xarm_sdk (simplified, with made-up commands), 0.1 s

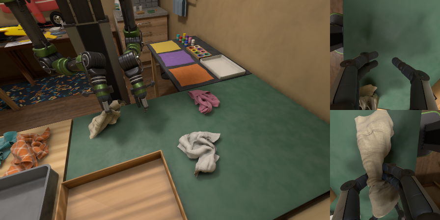R 398 17 95, 0 0 -100, -100 4 0, 0, tips 0 -19 143, 12 -3 144, -12 -6 144. L 413 178 73, 0 0 -100, 98 21 0, 30, tips 0 24 146, 12 -23 146, -12 -23 147. Base. Camera 993 123 600, -69 21 -70, 32 95 -4
right.set_servo_cartesian([398.0, 17.4, 95.0, 179.8, 0.0, -92.5])
right.set_gripper_position(0)
right.move_thumb(0.0, -19.4, 142.7)
right.move_index(11.5, -3.4, 143.6)
right.move_middle(-11.5, -6.3, 143.5)
left.set_servo_cartesian([413.0, 177.9, 72.6, -179.9, -0.1, 102.2])
left.set_gripper_position(203)
left.move_thumb(0.0, 24.3, 145.6)
left.move_index(11.5, -23.2, 146.4)
left.move_middle(-11.5, -22.8, 146.7)
base.move(0.0, 0.0, 0.0)

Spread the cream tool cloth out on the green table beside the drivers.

right.set_servo_cartesian([397.8, 17.4, 98.0, 179.8, 0.0, -92.1])
right.move_thumb(0.0, -13.5, 140.7)
right.move_index(11.5, -7.5, 140.9)
right.move_middle(-11.5, -10.2, 141.6)
left.set_servo_cartesian([413.2, 177.8, 72.5, -179.9, -0.1, 102.2])
left.set_gripper_position(204)
left.move_thumb(0.0, 23.7, 145.5)
left.move_index(11.5, -23.3, 146.3)
left.move_middle(-11.5, -22.9, 146.7)
base.move(0.0, -0.1, 0.0)
